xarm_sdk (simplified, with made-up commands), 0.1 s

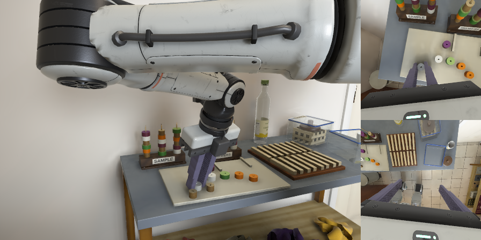R 422 -127 299, 0 0 -100, 0 -100 0, 128. L 414 362 25, 30 15 -94, 43 -90 -1, 22. Base. Camera -153 477 343, 96 -13 -26, -14 -99 -1
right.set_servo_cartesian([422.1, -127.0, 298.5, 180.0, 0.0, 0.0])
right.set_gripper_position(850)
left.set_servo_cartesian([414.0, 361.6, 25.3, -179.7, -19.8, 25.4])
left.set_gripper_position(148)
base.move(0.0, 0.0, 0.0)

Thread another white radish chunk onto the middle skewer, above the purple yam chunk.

right.set_servo_cartesian([422.0, -127.1, 298.5, 180.0, 0.0, 0.0])
left.set_servo_cartesian([418.0, 360.0, 42.0, -179.7, -19.9, 25.2])
left.set_gripper_position(82)
